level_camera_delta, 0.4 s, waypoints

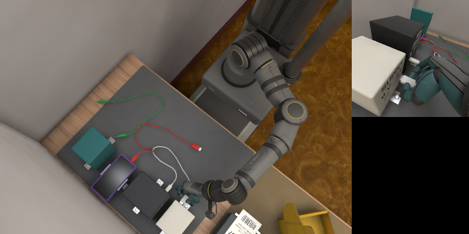R 43 1117 50, -30 86 -41, -75 6 66, 6, tips 15 25 90, 15 49 92, 6 38 53. Base. Camera 1158, 1 96 30, 100 -1 0

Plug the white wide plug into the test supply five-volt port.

R498499497500500500494t501507497i501493496m500500500 B500500500
